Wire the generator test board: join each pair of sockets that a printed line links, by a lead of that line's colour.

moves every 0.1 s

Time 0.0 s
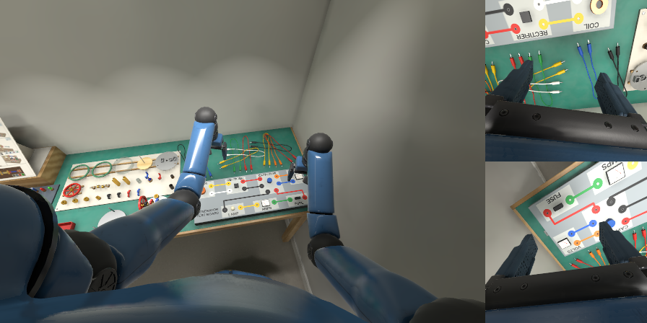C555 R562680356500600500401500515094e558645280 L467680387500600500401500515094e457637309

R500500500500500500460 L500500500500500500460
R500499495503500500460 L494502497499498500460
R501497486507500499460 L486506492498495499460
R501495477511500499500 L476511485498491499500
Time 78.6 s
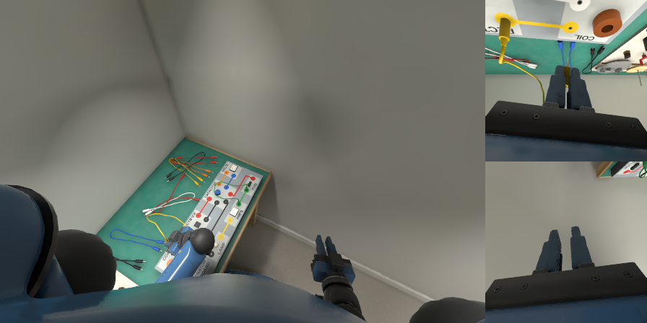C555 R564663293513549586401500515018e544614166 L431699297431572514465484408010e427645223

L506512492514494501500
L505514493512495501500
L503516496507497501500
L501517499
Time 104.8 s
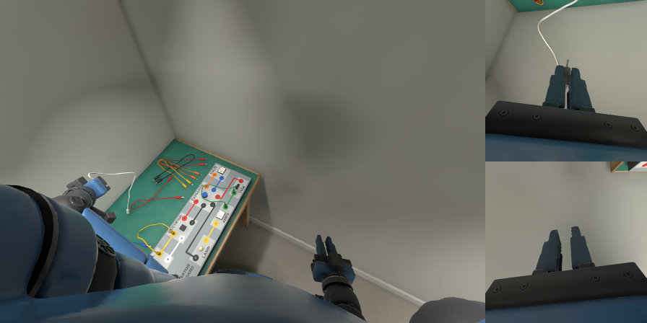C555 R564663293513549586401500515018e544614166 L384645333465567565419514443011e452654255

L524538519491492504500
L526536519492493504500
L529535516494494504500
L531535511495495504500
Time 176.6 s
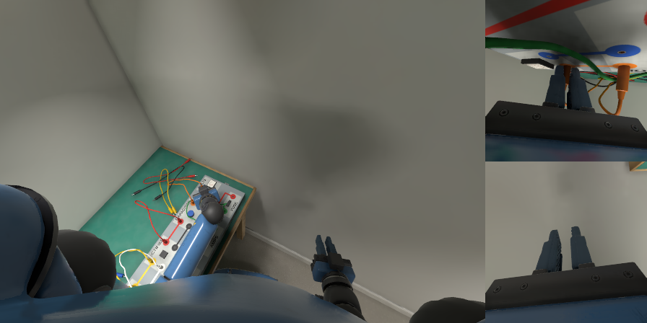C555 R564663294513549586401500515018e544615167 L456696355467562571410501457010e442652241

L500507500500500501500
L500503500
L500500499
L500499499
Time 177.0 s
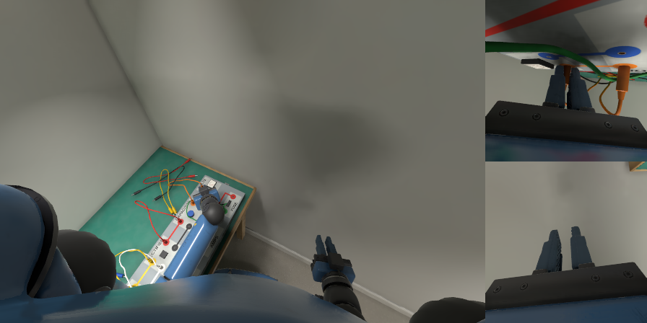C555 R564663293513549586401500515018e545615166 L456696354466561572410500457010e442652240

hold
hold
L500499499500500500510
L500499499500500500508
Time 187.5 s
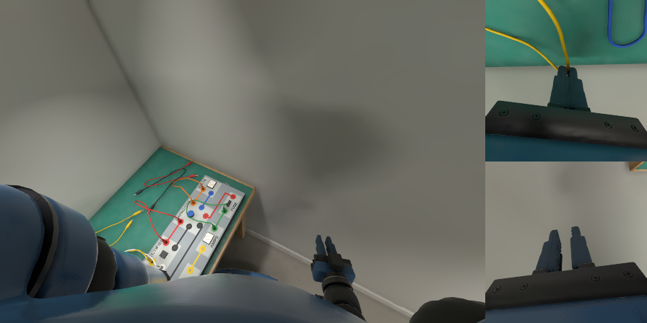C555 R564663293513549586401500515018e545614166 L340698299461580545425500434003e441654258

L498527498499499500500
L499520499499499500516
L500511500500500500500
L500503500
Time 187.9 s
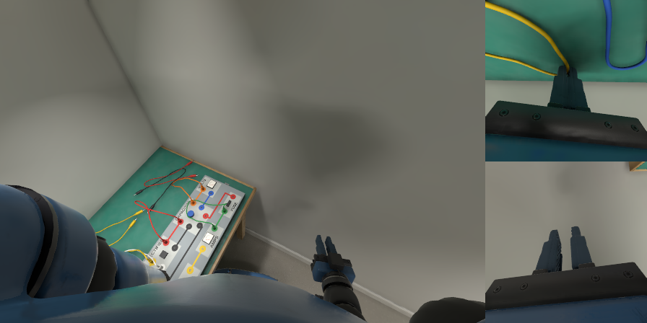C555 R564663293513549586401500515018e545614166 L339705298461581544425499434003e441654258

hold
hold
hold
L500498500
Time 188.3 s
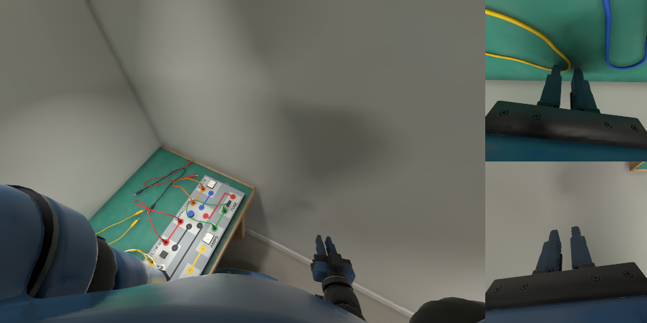C555 R564663293513549586401500515018e545614166 L339705298461581544425500434019e441654258

L502492499
L503485498
L505476497
L506472497
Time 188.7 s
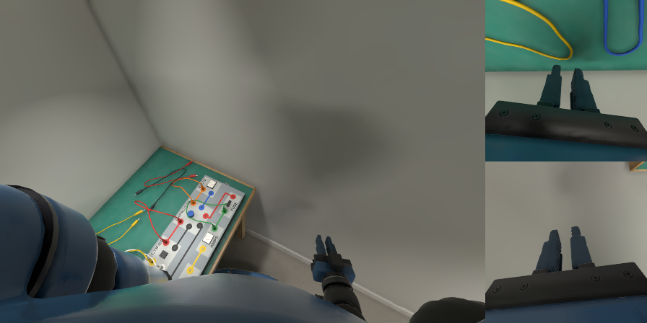C555 R564663293513549586401500515018e545614166 L341697297460580544425499434019e443654258

L504481499
hold
hold
hold
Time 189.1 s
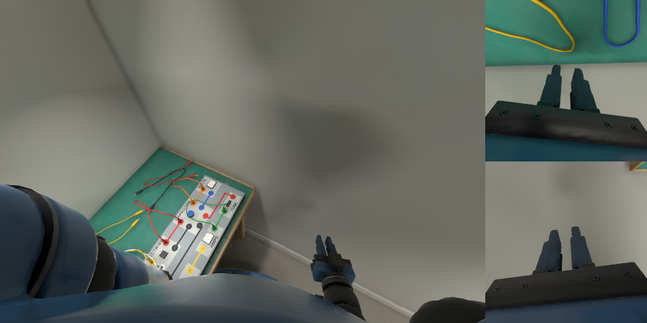C555 R564663293513549586401500515018e545614166 L341694297461581544425500434019e443654258

hold
hold
L500497501497503500500
L500495503493507501500
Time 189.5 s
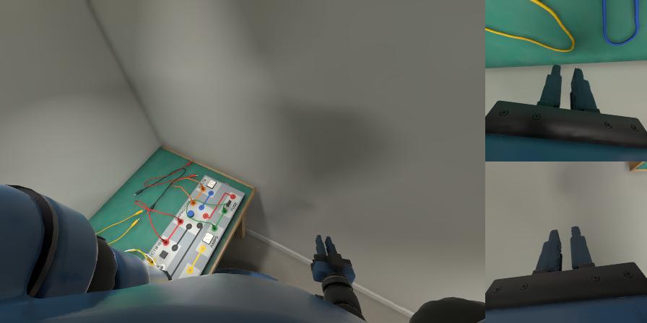C555 R564663293513549586401500515018e545615166 L341693297462582543423497436019e442654258

L500494506491510502500
L500493508489512502500
L501493510488513502500
L502494511487513502500
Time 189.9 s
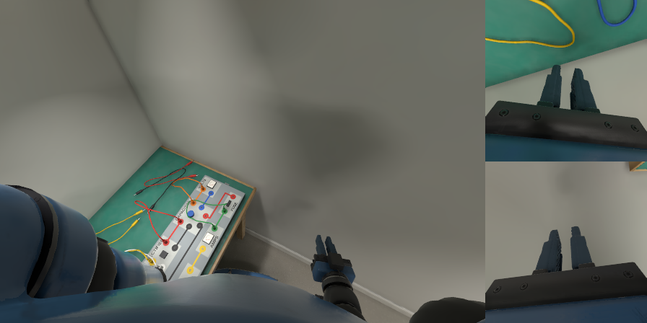C555 R564663293513549586401500515018e545614166 L342690301466587535413485453019e438653260

L504496514487513503500
L505497516487513503500
L507498518487513502500
L509499520487513502500
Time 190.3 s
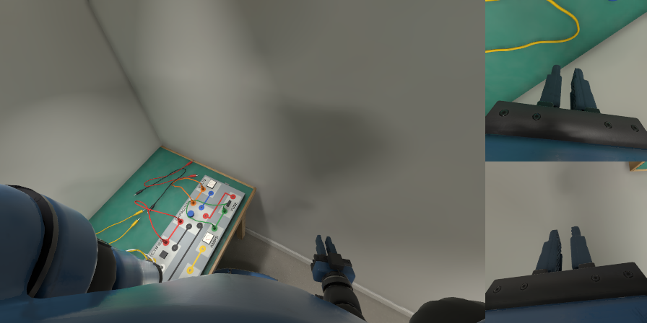C555 R564663293513549586401500515018e545614166 L344689308469592523407474476019e434653263

L511500521486513503500
L513501522486513503500
L514502523486512503500
L514502524487512503500
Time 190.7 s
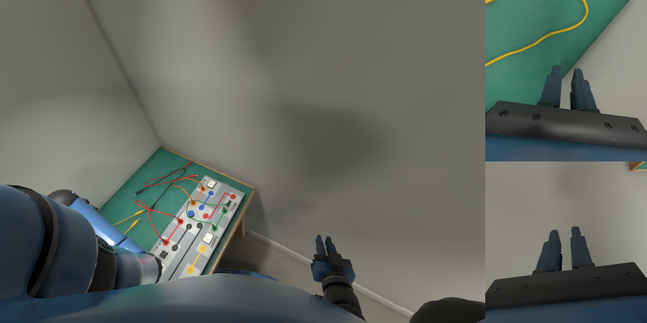C555 R564663293513549586401500515018e545614166 L350690319467594509406467500019e433652268

L514502525487512502500
L516503525486512501500
L516503525486512501500
L516503524486512501500
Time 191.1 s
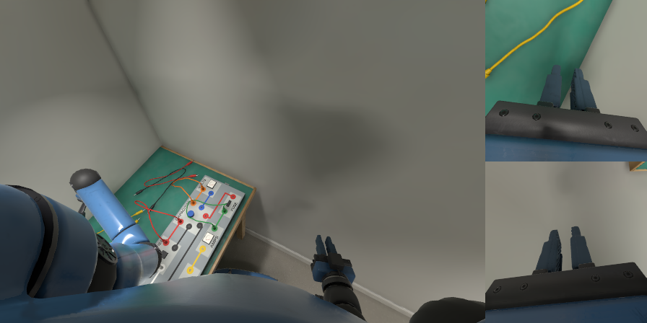C555 R564663293513549586401500515018e545614166 L357691330466594495409468525019e432651275

L517503524486512501500
L518503524486512501500
L518503524486512501500
L518504524486512500500
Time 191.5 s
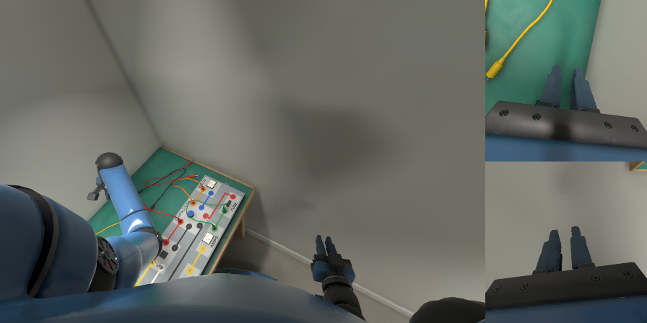C555 R564663293513549586401500515018e545614166 L364693340462590481416475548019e431648284

L519505524486512500500
L521505523485511500500
L522506522485511500500
L523506521486511500500
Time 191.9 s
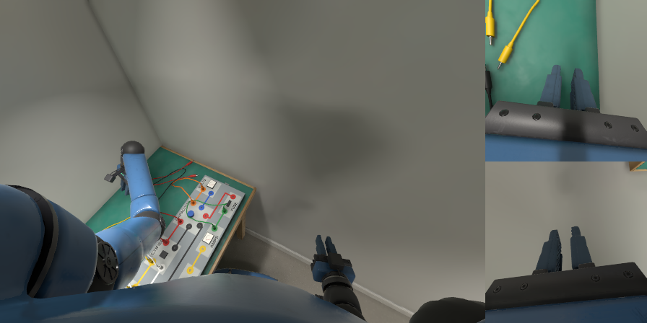C555 R564663293513549586401500515018e545614166 L374696351457585468426488566019e431644295

L523507518487510500500
L522507515489509500500
L520506511491508501500
L516505508494506501500
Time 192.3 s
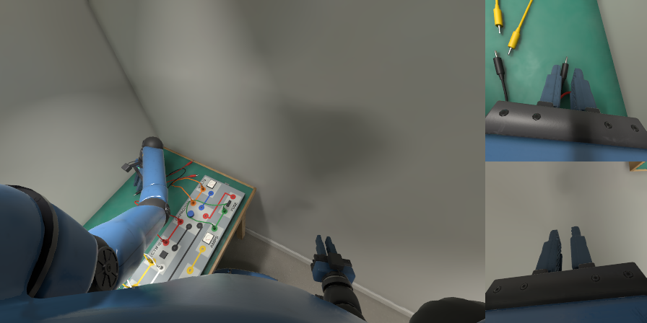C555 R564663293513549586401500515018e545614166 L383698357452578460435499576019e434640304

L508503504497503500500
L502501501
hold
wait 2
L495506497498500503500
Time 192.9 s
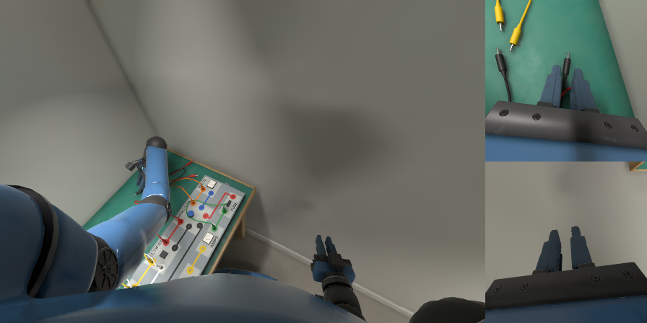C555 R564663293513549586401500515018e545614166 L384699357451578460437500577019e435639305

L490512495496501505500
L490513495
L493512495499500502500
L495509496
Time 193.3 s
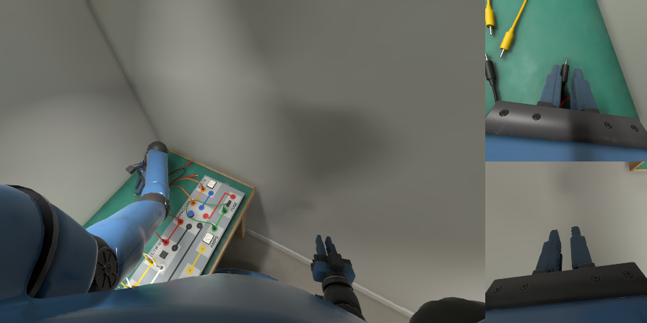C555 R564663293513549586401500515018e545614166 L380704355447573457437500578019e434637307

L497505497
hold
hold
L500501500500500500481
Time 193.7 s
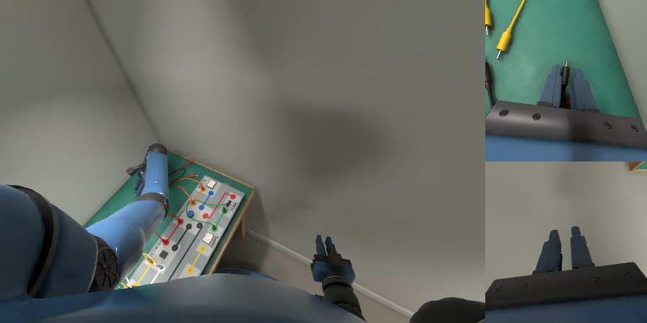C555 R564663293513549586401500515018e545615166 L380706354447573457437499578019e434637307

hold
hold
hold
hold
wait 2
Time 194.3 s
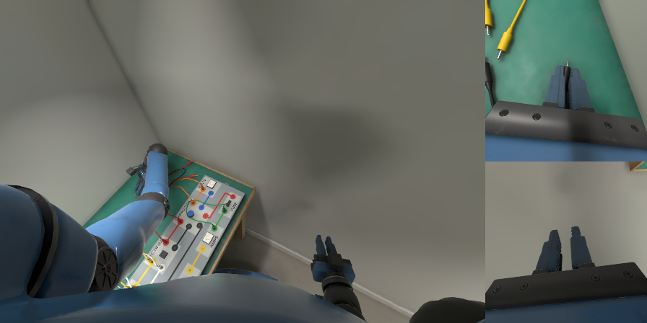C555 R564663293513549586401500515018e544615166 L380706354447573457437500578010e434637308

hold
L502496503503500496500
L506491507506500492500
L509488511508499490500
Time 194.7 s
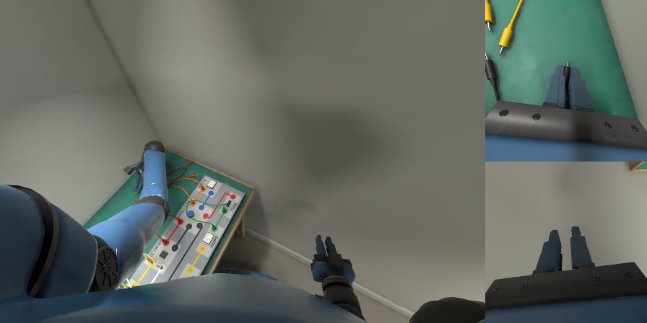C555 R564663293513549586401500515018e545614166 L382703356453579462437500577010e434639305

L511486514510498488500
L514487517511497487500
L515490520511496486500
L516493523512495486500
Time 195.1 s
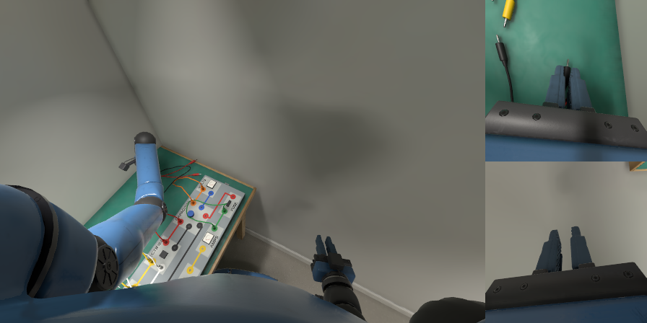C555 R564663293513549586401500515018e545615166 L387698365472592474433500574010e432639305

L516496524512494487500
L517498525512494487500
L517498525513495487500
L517498525513495488500
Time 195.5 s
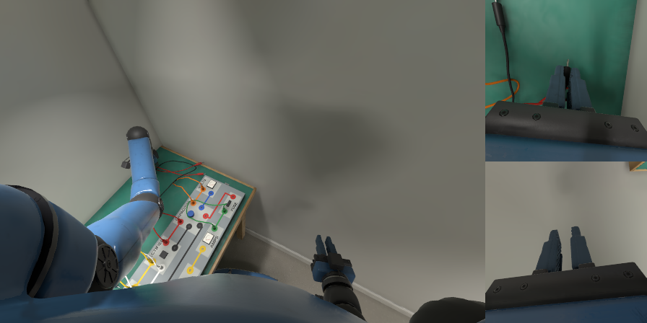C555 R564663293513549586401500515018e545614166 L395697376492599491427500568010e430637306

L517498526513494488500
L517498526513494489500
L517498525514494489500
L517498525514494489500
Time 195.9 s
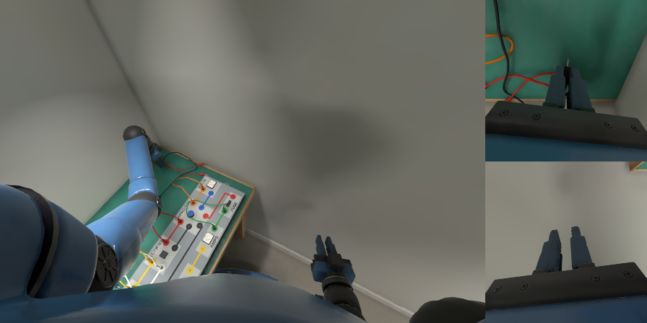C555 R564663293513549586401500515018e545614166 L403697387509599512421500561010e429636307

L517497524514494489500
L515495523514493490500
L513492521514492491500
L511486518514491492500
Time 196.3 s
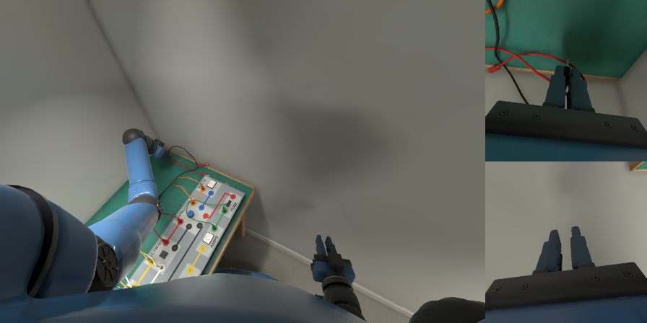C555 R564663293513549586401500515018e545614166 L409694397520592533414500552010e429638305

L508481514513490493500
L504477510512488494500
L501473507512486494500
L499469505512486495500
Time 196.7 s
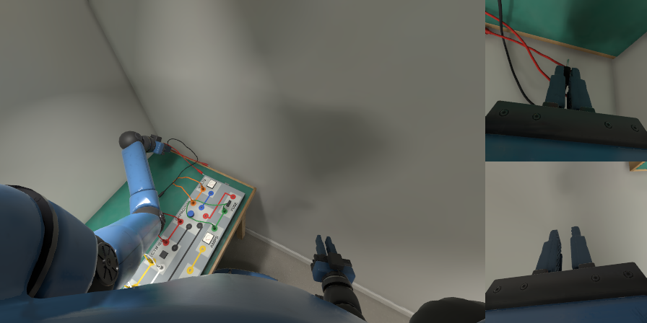C555 R564663293513549586401500515018e545614166 L410683401519582554406500534010e431642298

L498467503511486497500
L498466502510485498500
L497465502510485498500
L497463501510485498500
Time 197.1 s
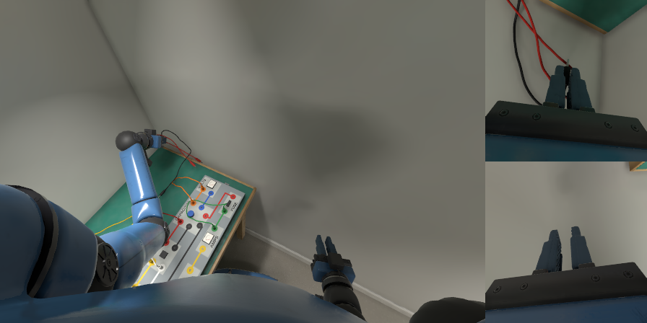C555 R564663293513549586401500515018e545615166 L409667402508572569401500512010e435646291

L496461500511485499500
L495456497511486500500
L494451494510487500500
L494448491508489500500
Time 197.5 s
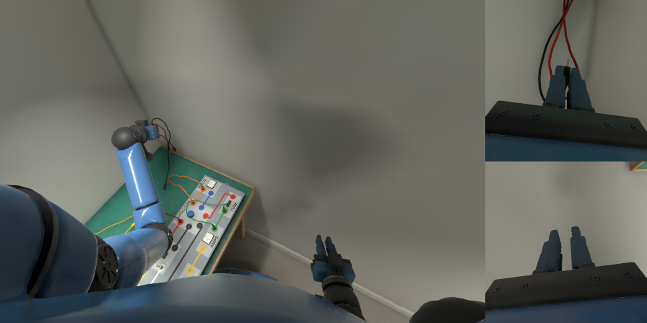C555 R564663293513549586401500515018e545614166 L407647400493560580400500491010e437648287

L494448490507491501500
L494448489507492501500
L494448488507493501500
L494447488506493501500
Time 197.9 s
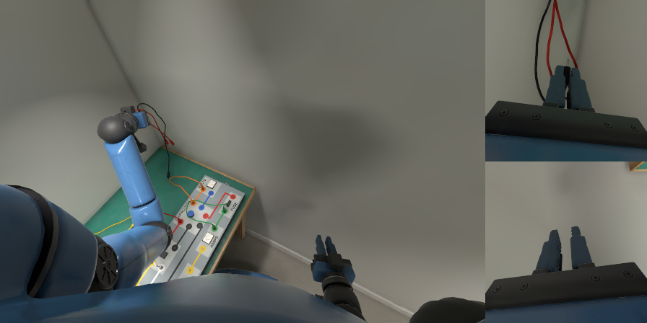C555 R564663293513549586401500515018e545614166 L404624395482551584402500479010e437647289

L493448488506493501500
L493448488506493502500
L494448488506493502500
L494447488506493502500
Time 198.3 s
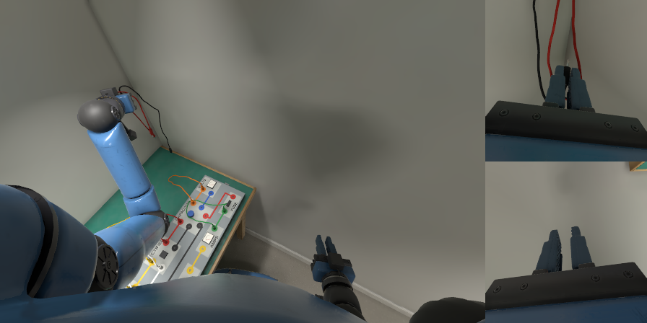C555 R564663293513549586401500515018e545614166 L402601389472543586405500469010e434643297

L494447488506493502500
L494448488506493502500
L494449488506493503500
L495453489505493503500
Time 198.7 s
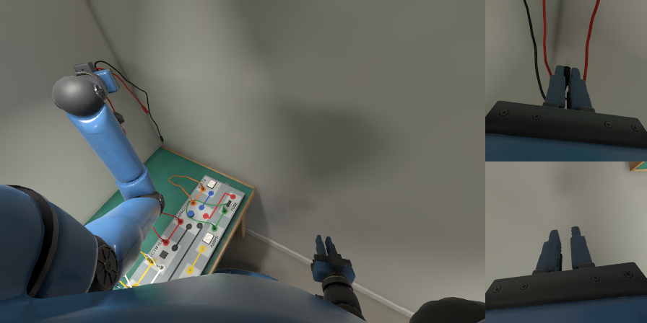C555 R564663293513549586401500515018e545614166 L399578384461534586409500459010e430635309

L496459490504494502500
L496466492504495502500
L497475494503497501500
L498486497
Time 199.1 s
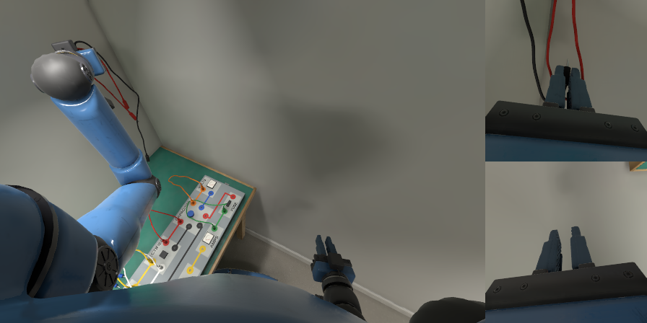C555 R564663293513549586401500515018e545614166 L397565381455529585412500453010e428627318

hold
L500500500500499501500
L500500500
hold
